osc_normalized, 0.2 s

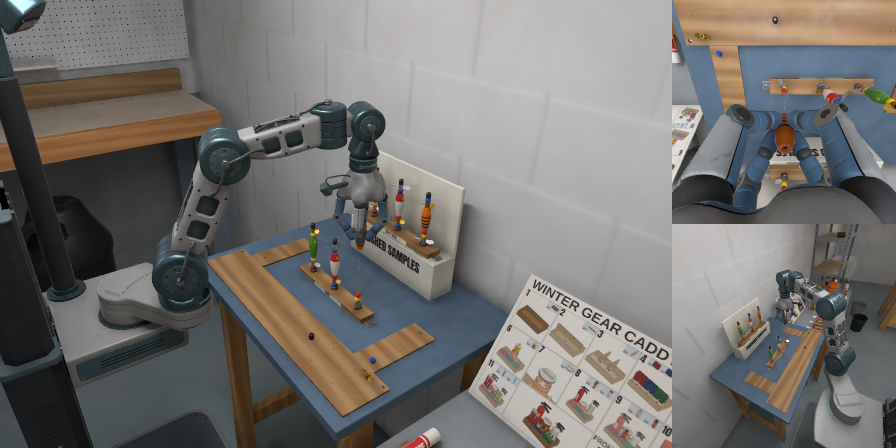R 523 -276 228, 0 0 -100, 70 72 0, 17, tips 0 -16 157, 18 0 158, 0 19 157, -18 0 158. Base. Camera -91 -1057 784, 50 72 -47, 82 -57 1

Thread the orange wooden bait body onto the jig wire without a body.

[0.000, -0.002, -0.089, 0.000, 0.000, 0.000, 0.98, 0.000, 0.000, 0.000, 0.000, 0.000, 0.000, 0.000, 0.000, 0.000, 0.000, 0.000, 0.000, 0.000, 0.000, 0.000]
